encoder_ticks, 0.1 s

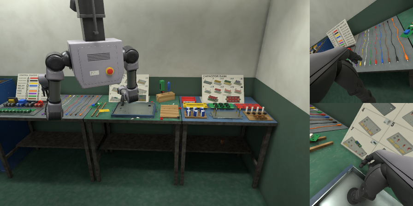R joints 10 5 77 8 -46 17, 556 -288 807, 8 24 -97, 97 -26 2, 46, tips 16 5 124, 24 88 126, 5 44 74, -11 40 66, -27 38 60. L joints 2 12 125 9 -89 7, 462 309 1008, 0 0 -100, -100 0 0, 96, tips 15 12 123, 26 -105 124, 5 -106 125, -16 -106 122, -40 -102 103. Torso joints 552. Base. Camera -1214 204 1599, 82 -40 -40, -44 -90 -1
2159,2099,2921,2142,1520,2242,46,16,5,124,24,88,126,5,44,74,-11,40,66,-27,38,60,2076,2180,3465,2155,1030,2123,96,15,12,123,26,-105,124,5,-106,125,-16,-106,122,-40,-102,103,552,0,0,2048

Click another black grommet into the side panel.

2130,2088,2928,2104,1579,2245,45,11,6,124,24,88,126,5,43,75,-11,40,67,-27,38,60,2073,2182,3469,2156,1028,2124,96,15,12,123,26,-105,124,5,-106,125,-16,-106,122,-40,-102,103,552,0,0,2048
